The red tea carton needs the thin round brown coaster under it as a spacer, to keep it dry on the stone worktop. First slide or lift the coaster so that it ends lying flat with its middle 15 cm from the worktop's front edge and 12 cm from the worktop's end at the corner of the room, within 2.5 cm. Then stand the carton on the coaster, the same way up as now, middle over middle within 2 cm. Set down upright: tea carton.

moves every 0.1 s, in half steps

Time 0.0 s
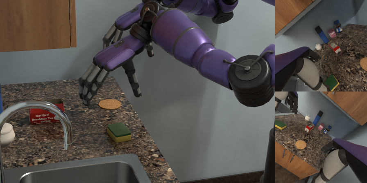C523 R494673758500600500405500470168t526482716i537682718m507683719r478684713l451681680e612639850 L482673642500600500595500530168t526518716i537318718m507317719r478316713l451319680e594619559

R504498502t500501500i500499500m500499500r500499500 L504498500
R499502490500502500500t500509501i500491501m500491500r500491500l500494504 L510498490
R492508473500504500500t500512501i500486501m500488500r500488500l500491505 L522498473
R487516449500506500500t500516501i500486500m500488500r500488500l500493504 L536498447
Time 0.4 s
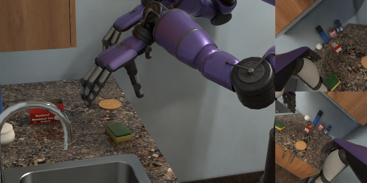C523 R493675754501600500404501472154t526492717i537670720m507673719r478674713l451674684e610640848 L485673639499600500595501530168t526518716i537318718m507317719r478316713l451319680e595620556

R480522428499508502500t500513500i500489500m500488500r500488500 L550500422e538506434
R477524417501510503500t500513500i500488500m500488500r500488500l501492504 L555500412e545502422
R476524416500510504500t500506500i500494500m500488500r500488500l501490504 L556502410e548500426
R473524417498510504500t500506500i500495500m500495500r500495500l501490504 L557502413e547498430
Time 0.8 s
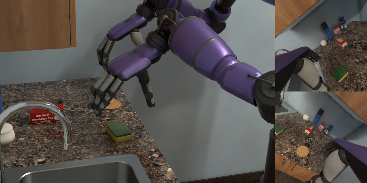C523 R487681737501600501402501480127t526506718i537658719m507659719r478659713l452664688e600650831 L497673620498600501595502530168t526518716i537318718m507317719r478316713l451319680e607623538

R475526418498510504500i500497500m500495500r500496500l500494503 L554500414e548494433
R476528416498508504500t500505500m500501500r500498500 L555500412e549492436
R477530417497508505500t500511501i500494501m500497500 L556502410e551488437
R478538424497510505500t499500500i500499500 L550500422e544488449
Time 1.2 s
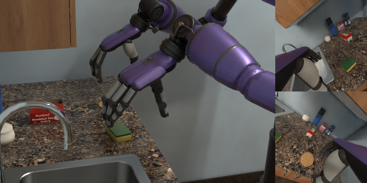C523 R480688719501600501401501489115t526514718i537653720m507657719r478657713l452658690e592657811 L508673600498600501595502530168t526519716i537318718m507317719r478316713l451319680e622622521

R479548429497510505500t500497500i500501500 L539500442e531488465
R483554443497508505500 L523500467
R488554459497508505500 L509500487
R492544473 L503498499
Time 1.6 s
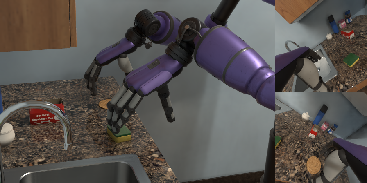C523 R476699707501600501400501496120t526509718i537655720m507655719r478657713l452658691e590661797 L512674594499600501595500530168t526519716i537318718m507317719r478316713l451319680e629621514

R498534483
R500520491
hold
hold
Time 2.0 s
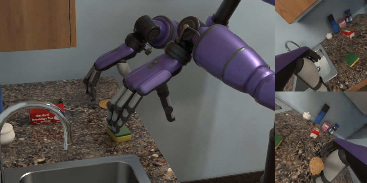C523 R476703705499600501400499495120t526509718i537655720m507655719r478657713l452658691e592663795 L512673594500600500595500530168t526519716i537318718m507317719r478316713l451319680e628620514

hold
hold
hold
hold
R504498502 L504496502
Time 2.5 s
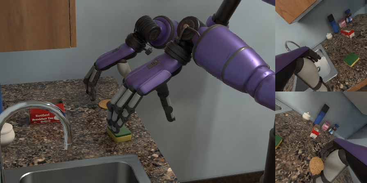C523 R476703705499600500400499495120t526509718i537655720m507655719r478657713l452658691e593663796 L512673594500600500595500530168t526519716i537318718m507317719r478316713l451319680e628620514

R505498503
hold
hold
Rt500501500m500499500r500499500l500499500
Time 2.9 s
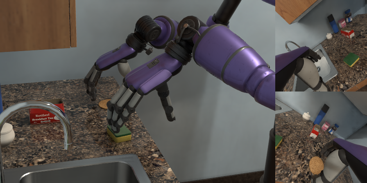C523 R476703705499600500400499495120t526509718i537655720m507655719r478657713l452658691e593663796 L512673594500600500595500530168t526519716i537318718m507317719r478316713l451319680e628620514

R501500498t500505500i500496500m500495500r500495500l500495501
R501506498l500496500
R501510498t500505500i500496500m500495500r500495500l499500499
R503510499t500504500i500496500m500495500r500495500l498505498
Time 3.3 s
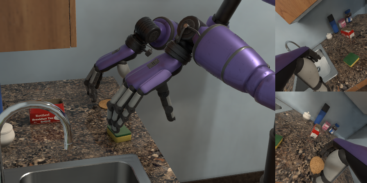C523 R476705705499600500400499495111t526514718i537651720m507650719r478651713l454646694e593663795 L512673594500600500595500530168t526519716i537318718m507317719r478316713l451319680e628620514

R503508499t500504500i500496500m500495500r500495500
R503508499t500504500i500496500m500495500r500495500l498506497
R502508501t500504500i500496500m500495500r500495500 L504498500
R502510501t500504500i500495500m500495500r500495500l499509497
